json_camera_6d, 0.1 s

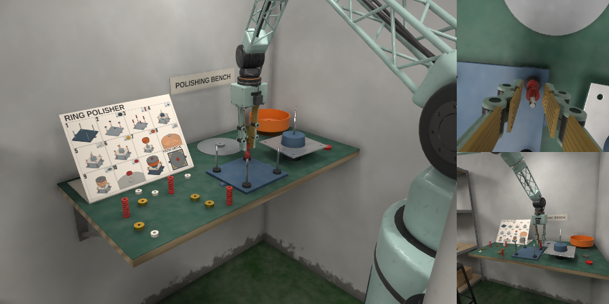R 76 -35 1462, -1 92 39, 78 -24 58, 34. Base. Camera 625, 1 -92 -39
{"arm": {"position": [0.076, -0.035, 1.462], "rotation": [-0.632, -0.308, 0.711, 0.775, -0.244, 0.583], "gripper": 0.034}, "base": [0.000, 0.000, 0.000]}

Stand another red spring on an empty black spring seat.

{"arm": {"position": [0.076, -0.048, 1.457], "rotation": [-0.632, -0.308, 0.711, 0.775, -0.243, 0.583], "gripper": 0.034}, "base": [0.000, 0.000, 0.000]}
